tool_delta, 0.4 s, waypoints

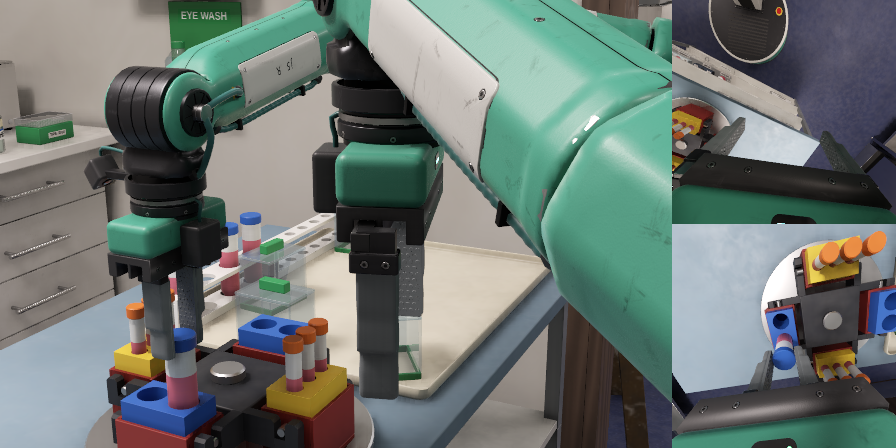R -150 334 782, 0 100 0, 48 0 87, 31. L 31 221 519, 0 100 0, -20 0 -98, 110. Base. Camera 1354, -1 28 96, 100 2 0

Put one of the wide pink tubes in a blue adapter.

R500500524499501500490 L500499500500500500500 B500500500
